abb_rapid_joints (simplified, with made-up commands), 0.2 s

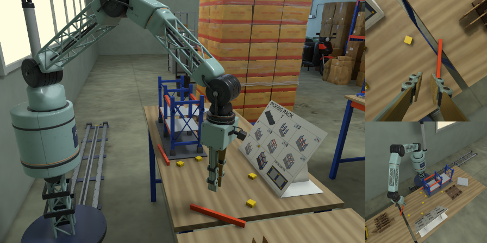R joints 50 57 72 1 53 -1, 650 -730 108, -1 2 -100, -76 -65 -1, 24. Torso joints 221. Base. Camera 294 -1469 658, 28 89 -37, 96 -29 1
MoveAbsJ [49.9,57.0,71.7,0.7,52.5,-1.2], v10, fine, tool0;
g_MoveTo 24.3;
Set_torso [221.3];
Set_base [0.0,0.0,0.0];

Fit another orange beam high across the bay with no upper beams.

MoveAbsJ [51.2,59.5,69.2,0.2,51.3,-5.2], v200, fine, tool0;
Set_base [0.1,0.2,0.0];
